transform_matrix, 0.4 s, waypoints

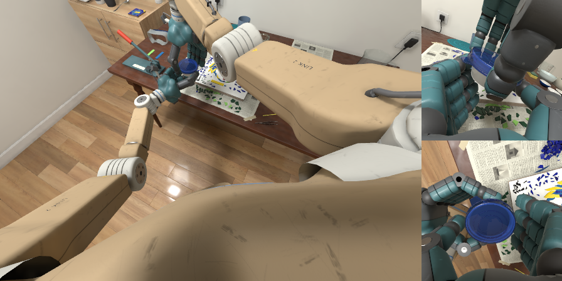R 713 -109 178, 1 -1 -100, 50 -87 1, 88, tips 0 -61 180, 43 53 184, 14 53 184, -14 53 184, -43 52 184. L 701 -108 128, 50 -87 1, -80 -45 40, 55, tips 0 43 179, 43 -38 184, 14 -38 184, -14 -38 184, -43 -38 184. Camera 90 -20 612, 42 -14 -90, -31 -95 0
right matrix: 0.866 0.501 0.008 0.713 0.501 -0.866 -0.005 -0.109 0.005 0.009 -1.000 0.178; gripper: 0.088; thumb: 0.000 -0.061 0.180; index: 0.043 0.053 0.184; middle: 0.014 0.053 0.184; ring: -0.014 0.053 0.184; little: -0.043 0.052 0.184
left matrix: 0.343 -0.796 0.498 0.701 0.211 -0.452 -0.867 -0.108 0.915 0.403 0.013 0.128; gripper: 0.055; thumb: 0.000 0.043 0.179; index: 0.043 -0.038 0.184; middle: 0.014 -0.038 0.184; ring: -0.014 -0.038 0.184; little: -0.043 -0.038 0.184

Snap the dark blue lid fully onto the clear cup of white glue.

right matrix: 0.866 0.500 0.006 0.712 0.500 -0.866 -0.005 -0.109 0.003 0.007 -1.000 0.178; gripper: 0.073; thumb: 0.000 -0.048 0.180; index: 0.043 0.046 0.184; middle: 0.014 0.046 0.183; ring: -0.014 0.046 0.183; little: -0.043 0.046 0.184
left matrix: 0.350 -0.792 0.500 0.702 0.208 -0.455 -0.866 -0.107 0.913 0.407 0.005 0.129; gripper: 0.041; thumb: 0.000 0.034 0.178; index: 0.043 -0.035 0.183; middle: 0.014 -0.034 0.183; ring: -0.014 -0.034 0.183; little: -0.043 -0.034 0.183
